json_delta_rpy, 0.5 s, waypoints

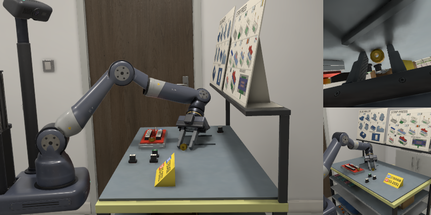R 558 -87 24, -40 -58 -70, 82 -58 1, 38. Base. Camera 351 -1225 342, 11 98 -15, 99 -11 -4

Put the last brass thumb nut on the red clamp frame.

{"arm": {"position": {"x": 0.0, "y": 0.0, "z": 26.0}, "rotation": {"roll": 2.8, "pitch": -1.9, "yaw": -0.1}, "grip": 0.35}, "base": {"forward": -0.1, "left": 0.0, "turn_left": 0.0}}
